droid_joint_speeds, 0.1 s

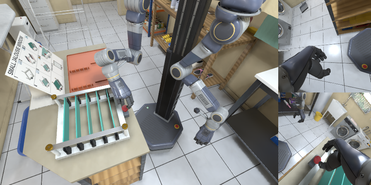R joints -5 11 -6 107 35 -98 -54, 383 -43 974, 0 0 -100, 24 97 0, 45, tips 15 18 125, 23 78 125, 6 78 125, -10 40 66, -22 40 59. L joints 87 -20 -9 85 10 -64 -82, 150 349 706, -42 0 -91, -91 0 42, 38, tips 15 -20 124, 21 -73 125, 4 -74 125, -12 -74 122, -28 -76 110. Torso joints 703. Base. Camera 678 265 1547, -51 -39 -77, -62 79 1

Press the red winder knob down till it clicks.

[-0.33, 0.35, -0.20, 0.41, -0.04, -0.37, 0.84, 0.57, 0.000, 0.000, 0.000, 0.000, 0.000, 0.000, 0.000, 0.000, 0.000, 0.000, 0.000, 0.000, 0.000, 0.000, 0.000, 0.00, 0.00, 0.00, 0.00, 0.00, 0.00, 0.00, 0.60, 0.000, 0.000, 0.000, 0.000, 0.000, 0.000, 0.000, 0.000, 0.000, 0.000, 0.000, 0.000, 0.000, 0.000, 0.000, 0.000, 0.000, 0.000, 0.00]
